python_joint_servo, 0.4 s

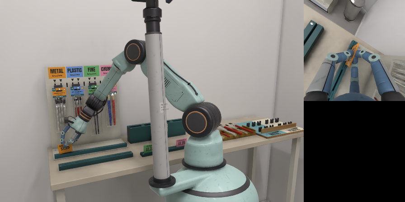R joints -31 38 96 61 30 -19, 468 434 966, 9 61 -79, 100 -5 7, 0, tips 0 -10 146, 6 4 146, -5 4 145. Torso joints 302. Base. Camera -741 577 1410, 87 -44 -20, -46 -89 -1
arm.servo_j([-0.550, 0.662, 1.669, 1.068, 0.516, -0.339])
arm.gripper.move(0.000)
arm.move_thumb(0.000, -0.010, 0.146)
arm.move_index(0.006, 0.004, 0.146)
arm.move_middle(-0.005, 0.004, 0.145)
torso.move(0.302)
base.move(0.000, 0.000, 0.000)

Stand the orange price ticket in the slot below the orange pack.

arm.servo_j([-0.552, 0.674, 1.662, 1.077, 0.511, -0.346])
arm.gripper.move(0.010)
arm.move_thumb(0.000, 0.006, 0.137)
arm.move_index(-0.013, -0.007, 0.132)
arm.move_middle(0.014, -0.008, 0.131)
